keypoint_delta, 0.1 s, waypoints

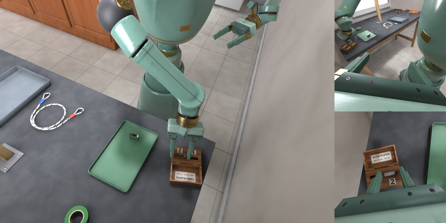R 96 581 236, -5 86 -50, -100 -1 8, 47. L 276 434 692, -83 43 -35, -24 29 93, 110. Camera 624, 7 81 58, 100 -9 0

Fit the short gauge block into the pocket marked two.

R500479508500499499500499500 L500500500
